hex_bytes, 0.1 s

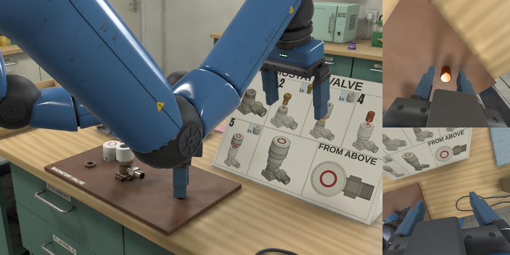R 194 235 744, 19 96 20, 69 2 -73, 94. L -18 459 837, 0 100 0, -7 0 -100, 48. Camera 503, 0 36 93, 100 -1 0

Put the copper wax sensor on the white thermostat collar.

8008008008008008000008017FF7FA800800800E92
